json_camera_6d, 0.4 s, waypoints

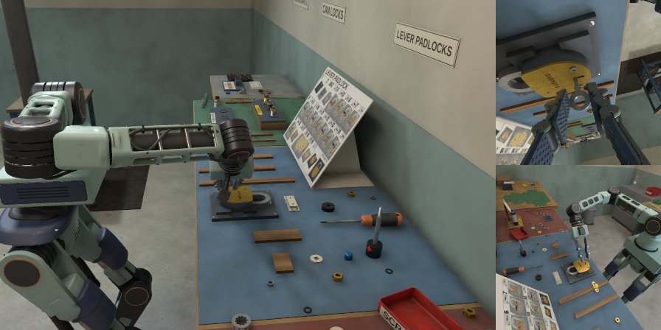R -52 47 1089, -9 34 94, -99 4 -11, 27. Base. Camera 590, 1 -90 -43
{"arm": {"position": [-0.052, 0.047, 1.089], "rotation": [0.074, 0.940, -0.333, -0.993, 0.038, -0.114], "gripper": 0.027}, "base": [0.000, 0.000, 0.000]}

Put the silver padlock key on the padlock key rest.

{"arm": {"position": [-0.052, 0.038, 1.085], "rotation": [0.075, 0.940, -0.333, -0.993, 0.039, -0.114], "gripper": 0.022}, "base": [0.000, 0.000, 0.000]}
